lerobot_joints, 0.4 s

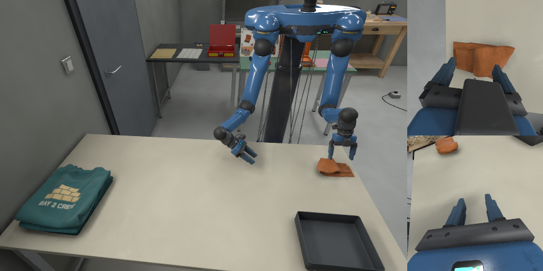R joints 29 20 78 59 -104 90, 553 -269 56, 26 81 -53, 95 -30 0, 45. L joints -8 15 109 -7 -109 1, 551 170 93, 27 7 -96, -7 -99 -9, 87. Torso joints 597. Base. Camera 1444 -433 907, -78 -9 -62, -9 100 -3
{"right_j1.pos": 29.3, "right_j2.pos": 19.5, "right_j3.pos": 77.9, "right_j4.pos": 58.7, "right_j5.pos": -103.6, "right_j6.pos": 90.0, "right_grip.pos": 48, "left_j1.pos": -8.4, "left_j2.pos": 15.2, "left_j3.pos": 109.0, "left_j4.pos": -6.6, "left_j5.pos": -108.9, "left_j6.pos": 0.7, "left_grip.pos": 93, "t1.pos": 596.6, "forward.pos": 0.0, "left.pos": 0.0, "turn_left.pos": 0.0}

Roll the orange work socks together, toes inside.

{"right_j1.pos": 29.3, "right_j2.pos": 19.5, "right_j3.pos": 77.9, "right_j4.pos": 58.7, "right_j5.pos": -103.6, "right_j6.pos": 90.0, "right_grip.pos": 48, "left_j1.pos": -10.6, "left_j2.pos": 15.5, "left_j3.pos": 107.8, "left_j4.pos": -10.2, "left_j5.pos": -108.8, "left_j6.pos": 1.3, "left_grip.pos": 96, "t1.pos": 596.6, "forward.pos": 0.0, "left.pos": 0.1, "turn_left.pos": 0.0}
